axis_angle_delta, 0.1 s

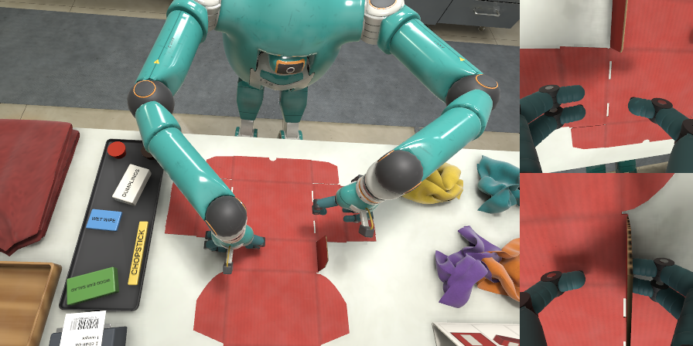R 656 -113 9, 1 8 -100, -1 -100 -8, 42, tips 0 -30 129, 12 29 130, -12 29 131. L 591 113 92, 1 -18 -98, -1 -98 18, 42, tips 0 31 130, 12 -29 130, -12 -29 131. Base. Camera 807 -104 742, -44 6 -90, -2 100 7

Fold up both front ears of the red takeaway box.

right position: 0.0 0.8 0.7; rotation: 0.54 -0.81 0.23 0.1; gripper: 4.2; thumb: 0.0 0.0 0.0; index: 0.0 0.0 0.0; middle: 0.0 -0.1 0.0
left position: -2.4 1.2 -0.4; rotation: 0.74 0.67 0.00 0.8; gripper: 4.3; thumb: 0.0 0.0 0.0; index: 0.0 0.0 0.0; middle: 0.0 0.0 0.0
base: 0.0 0.0 0.0
